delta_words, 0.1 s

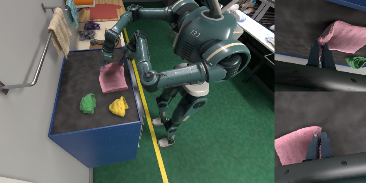R -195 599 672, -37 93 -7, -18 0 98, 6. L -81 597 700, -55 83 -11, 19 0 -98, 7. Base. Camera 1639, 3 79 62, 100 -4 0

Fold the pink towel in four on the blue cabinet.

R right 1 up 3 near 5 tipaway 1 cw 1 close 2 L right 1 up 3 near 5 tipaway 1 close 1 B500500500
